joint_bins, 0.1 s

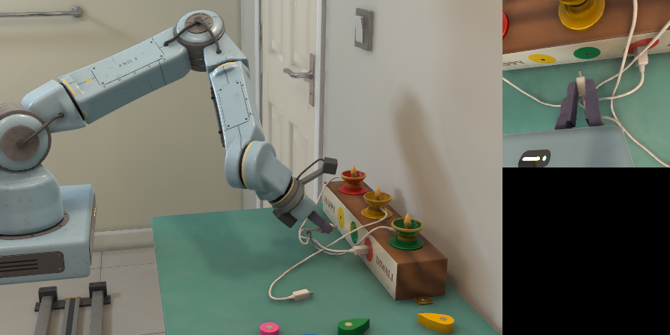R joints -18 65 -61 117 106 81 37, 616 -164 53, 73 7 -68, 10 -100 0, 12. Torso joints 523. Camera 277 -1261 533, 17 94 -31, 98 -18 -1

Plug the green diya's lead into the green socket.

128 130 129 124 132 125 133 1 128
